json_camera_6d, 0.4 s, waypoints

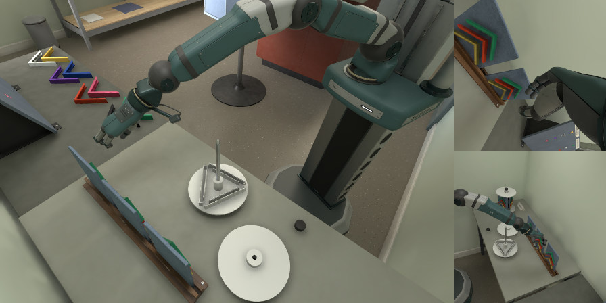R -312 -35 663, -48 38 79, -64 48 -61, 28, tips 15 25 124, 21 69 125, 4 68 125. Base. Camera 706, 3 -66 -75
{"arm": {"position": [-0.312, -0.035, 0.663], "rotation": [0.606, 0.795, -0.013, -0.637, 0.476, -0.607], "gripper": 0.028, "thumb": [0.015, 0.025, 0.124], "index": [0.021, 0.069, 0.125], "middle": [0.004, 0.068, 0.125]}, "base": [0.000, 0.000, 0.000]}

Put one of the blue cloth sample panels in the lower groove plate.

{"arm": {"position": [-0.311, -0.035, 0.663], "rotation": [0.610, 0.792, -0.016, -0.636, 0.477, -0.606], "gripper": 0.028, "thumb": [0.015, 0.026, 0.124], "index": [0.021, 0.068, 0.125], "middle": [0.004, 0.067, 0.125]}, "base": [0.028, 0.000, 0.000]}
